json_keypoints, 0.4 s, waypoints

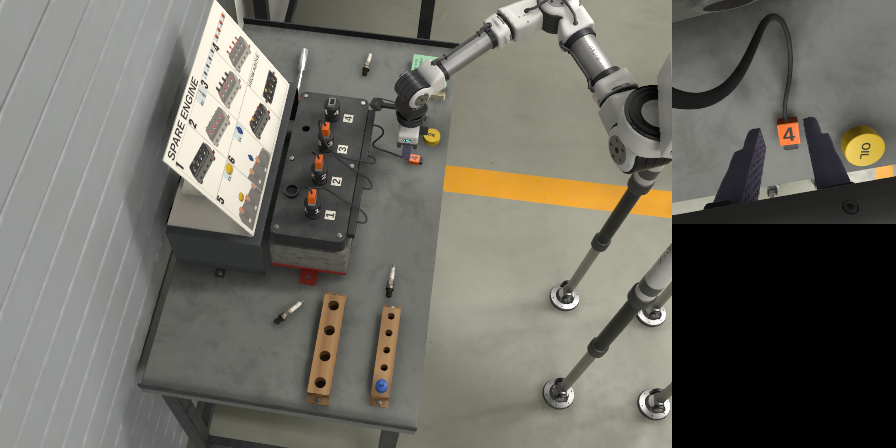R 709 -111 59, -2 0 -100, 1 -100 0, 34. Base. Camera 704 1016 1681, 8 -48 -87, -99 -16 0
{"arm": {"points": [711.4, -111.0, 178.9, 708.7, -84.2, 59.0, 709.1, -137.9, 58.9]}, "base": [0.0, 0.0, 0.000]}

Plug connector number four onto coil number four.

{"arm": {"points": [716.9, -114.1, 142.9, 691.1, -84.4, 26.4, 686.9, -138.0, 26.1]}, "base": [0.8, 0.0, 0.000]}
